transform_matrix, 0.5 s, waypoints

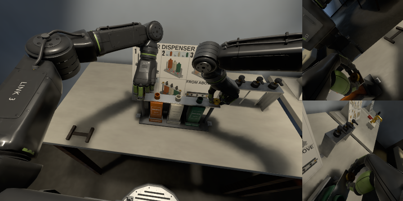R 458 -203 175, 0 0 -100, 10 -99 0, 21, tips 14 30 124, 24 67 126, 5 65 125, -10 43 56, -22 42 51. L 462 91 175, 0 0 -100, 99 -10 0, 22, tips 15 -27 124, 24 -64 126, 6 -64 126, -10 -43 56, -22 -42 51. Base. Head 7 50. Camera 99 8 570, 64 8 -77, 12 -99 0
right matrix: 0.995 0.102 0.003 0.458 0.102 -0.995 0.002 -0.203 0.003 -0.002 -1.000 0.175; gripper: 0.021; thumb: 0.014 0.030 0.124; index: 0.024 0.067 0.126; middle: 0.005 0.065 0.125; ring: -0.010 0.043 0.056; little: -0.022 0.042 0.051
left matrix: 0.100 0.995 0.002 0.462 0.995 -0.100 0.004 0.091 0.004 0.002 -1.000 0.175; gripper: 0.022; thumb: 0.015 -0.027 0.124; index: 0.024 -0.064 0.126; middle: 0.006 -0.064 0.126; ring: -0.010 -0.043 0.056; little: -0.022 -0.042 0.051
base: 0.000 0.000 0.000
head: 0.122 0.873

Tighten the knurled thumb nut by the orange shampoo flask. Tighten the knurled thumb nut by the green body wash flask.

right matrix: 0.862 0.507 0.001 0.460 0.507 -0.862 0.003 -0.203 0.002 -0.002 -1.000 0.175; gripper: 0.032; thumb: 0.015 0.024 0.124; index: 0.023 0.071 0.126; middle: 0.006 0.071 0.125; ring: -0.010 0.041 0.064; little: -0.021 0.040 0.057
left matrix: -0.323 0.946 0.008 0.462 0.947 0.323 0.001 0.091 -0.002 0.008 -1.000 0.175; gripper: 0.033; thumb: 0.015 -0.023 0.124; index: 0.024 -0.070 0.125; middle: 0.006 -0.071 0.125; ring: -0.010 -0.041 0.064; little: -0.022 -0.041 0.056
